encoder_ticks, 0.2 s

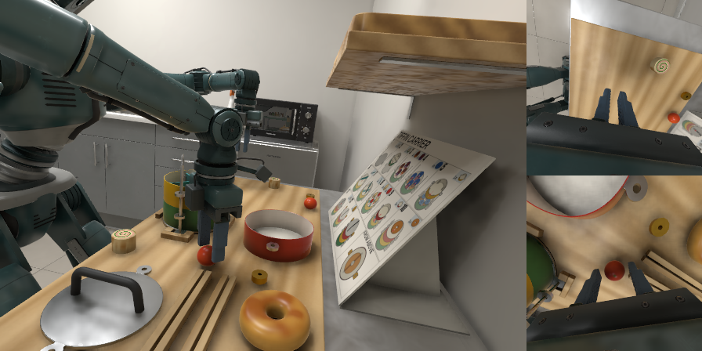R joints 104 31 -120 89 -77 68 8, 505 -160 867, 0 0 -100, 70 -71 0, 49. L joints 100 63 -94 108 96 -93 -46, 434 302 963, 1 0 -100, 100 0 1, 14. Torso joints 353. Base. Camera 650 -600 1127, -14 96 -26, 98 18 11
3231,2396,681,3062,1175,2816,2141,49,3187,2770,974,3275,3136,995,1529,14,353,0,0,2048

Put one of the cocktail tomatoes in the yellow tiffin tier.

3226,2389,664,3059,1175,2795,2141,49,3186,2771,973,3275,3135,996,1530,14,353,0,0,2048
